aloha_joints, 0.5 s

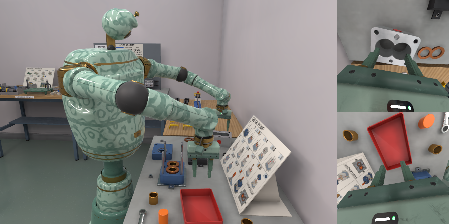R joints 92 24 -113 86 -111 79 -69, 482 -122 154, 0 0 -100, -95 -32 0, 42. L joints 69 67 -90 71 110 -78 -56, 437 527 101, 0 1 -100, -99 -13 0, 70. Torso joints 467. Base. Camera 657 -895 621, -36 89 -28, 93 37 0
[1.196, 1.166, -1.573, 1.236, 1.918, -1.362, -0.975, 0.64, 1.603, 0.421, -1.967, 1.508, -1.945, 1.377, -1.203, 0.39, 0.467, 0.000, 0.000, 0.000]

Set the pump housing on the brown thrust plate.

[1.158, 1.144, -1.572, 1.202, 1.904, -1.316, -1.004, 0.64, 1.603, 0.421, -1.967, 1.507, -1.945, 1.377, -1.203, 0.39, 0.467, 0.000, 0.000, 0.000]
